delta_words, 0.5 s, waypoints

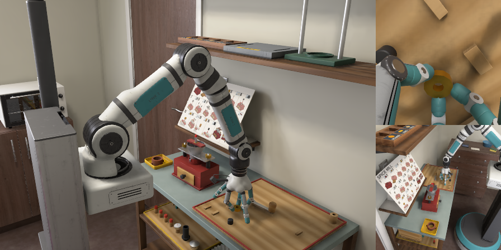R 197 773 1178, 0 100 0, 85 0 53, 28, tips 0 -22 146, 103 -33 138, 14 18 145, -13 18 146, -97 -31 142. Camera 818, 0 34 94, 100 0 0

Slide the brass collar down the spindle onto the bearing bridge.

R left 24 up 101 away 47 ccw 2 close 15t500518490i490503506m490489493r510486491l498499498
